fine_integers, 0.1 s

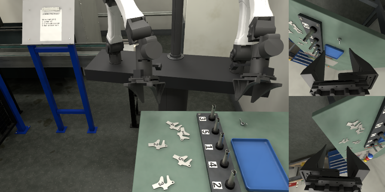R 409 -37 101, 50 11 -86, 21 95 24, 63. L 325 300 90, 57 -2 -82, -45 83 -34, 75. Camera 1053 113 606, -78 -21 -59, -23 97 -4
40859,-3698,10059,3564,26001,2437,6300,32465,29989,9008,-7416,24415,-2639,7500

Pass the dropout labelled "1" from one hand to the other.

42422,1379,9456,2639,26122,2388,6300,32467,29989,9007,-7416,24415,-2639,7500
